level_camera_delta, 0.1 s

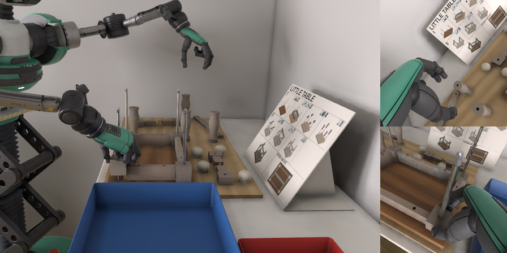R -177 363 933, -9 89 44, 98 -1 22, 37, tips 17 20 126, 22 73 127, 4 71 125, -10 40 66, -21 39 60. L 25 152 1364, 0 100 0, -97 0 26, 60, tips 15 -9 125, 24 -84 125, 6 -84 125, -10 -41 66, -22 -39 60. Base. Camera 459, 1 27 96, 100 -4 0

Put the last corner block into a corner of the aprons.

R498503501500498501485t500518497i500491499m500490497r500500500l500500500 L500500500t500500500m500500500r500500500l500500499 B500500500
